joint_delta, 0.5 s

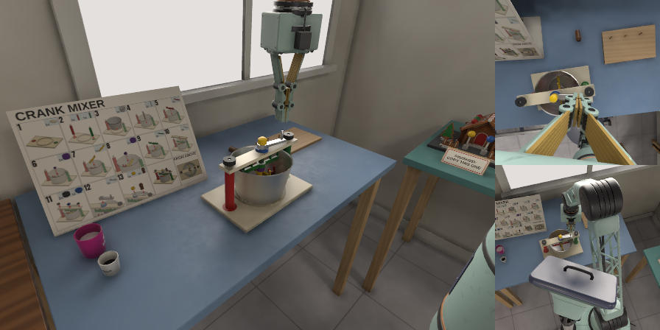R joints -21 25 122 0 32 18, 597 219 235, 0 0 -100, 6 -100 0, 0. Torso joints 150. Base. Camera -10 607 488, 78 -37 -51, -41 -91 3

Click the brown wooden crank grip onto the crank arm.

R500508504500488500501 B500500500
